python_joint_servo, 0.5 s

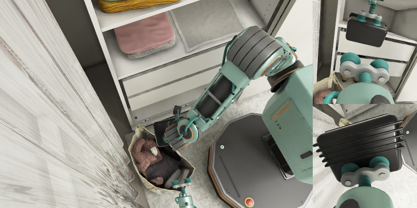R joints 147 -11 17 115 17 -36 -70, 469 -169 777, -3 -26 -97, -99 16 -1, 0. L joints 49 30 114 88 30 -43 44, 494 -25 710, -18 -98 9, -98 18 -2, 40. Torso joints 450. Camera 598 89 1765, -11 -38 -92, -93 36 -3
right.servo_j([2.560, -0.191, 0.289, 2.010, 0.290, -0.620, -1.218])
right.gripper.move(0.000)
left.servo_j([0.848, 0.529, 1.989, 1.532, 0.519, -0.753, 0.766])
left.gripper.move(0.040)
torso.move(0.450)

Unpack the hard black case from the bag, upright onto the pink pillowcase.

right.servo_j([2.619, -0.188, 0.267, 2.100, 0.693, -0.639, -1.497])
left.servo_j([0.849, 0.531, 1.989, 1.530, 0.520, -0.759, 0.764])
